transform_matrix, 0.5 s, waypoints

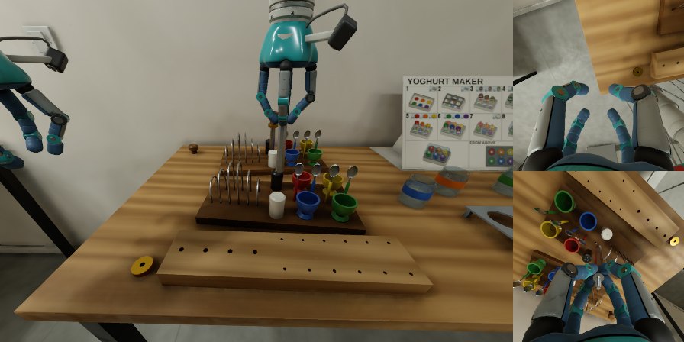R 480 -48 213, -1 0 -100, 21 98 -1, 10, tips 0 -11 122, 11 0 122, 0 12 122, -12 0 123. L 384 312 191, 0 0 -100, 50 -86 0, 44, tips 0 28 123, 28 0 123, 0 -28 123, -29 0 123. Base. Head 0 30. Camera 167 0 286, 86 0 -50, 0 -100 0
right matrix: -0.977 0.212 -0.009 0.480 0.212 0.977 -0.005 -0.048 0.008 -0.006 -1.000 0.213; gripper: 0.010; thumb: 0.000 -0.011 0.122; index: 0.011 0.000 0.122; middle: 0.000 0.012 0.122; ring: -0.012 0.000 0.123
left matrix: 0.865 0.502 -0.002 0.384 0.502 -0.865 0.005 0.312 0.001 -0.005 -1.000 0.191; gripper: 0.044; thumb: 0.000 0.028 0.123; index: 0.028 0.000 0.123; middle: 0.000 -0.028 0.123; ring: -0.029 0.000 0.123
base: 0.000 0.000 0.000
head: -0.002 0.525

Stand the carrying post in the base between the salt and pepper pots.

right matrix: -0.868 -0.496 -0.011 0.483 -0.496 0.868 0.002 -0.048 0.009 0.007 -1.000 0.195; gripper: 0.000; thumb: 0.000 -0.001 0.117; index: -0.005 -0.001 0.113; middle: 0.000 -0.001 0.114; ring: 0.004 -0.001 0.113
left matrix: 0.865 0.501 -0.003 0.384 0.501 -0.865 0.003 0.311 -0.001 -0.004 -1.000 0.191; gripper: 0.043; thumb: 0.000 0.029 0.123; middle: 0.000 -0.029 0.123
